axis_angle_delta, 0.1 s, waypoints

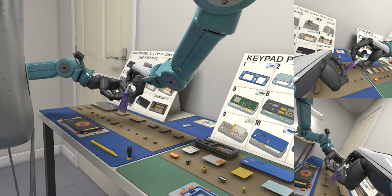R 435 12 135, -9 67 -74, 26 73 63, 1, tips 17 35 106, 18 56 108, 6 45 63. L 430 34 101, 1 -84 -54, -100 -1 0, 0, tips 17 -38 106, 20 -51 107, 7 -44 67. Base. Camera 33 -585 252, 62 77 -19, 78 -62 4

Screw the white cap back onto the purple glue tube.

right position: 0.0 -0.2 0.2; rotation: -0.01 0.84 -0.55 0.7; gripper: 0.0; thumb: 0.1 0.7 -0.3; index: 0.1 -0.8 -0.5; middle: 0.0 0.0 0.0
left position: 0.0 -0.1 -0.1; rotation: 0.81 -0.37 -0.46 0.6; thumb: 0.1 -0.1 0.0; index: 0.0 0.0 0.0; middle: 0.0 0.0 0.0
base: 0.0 0.0 0.0
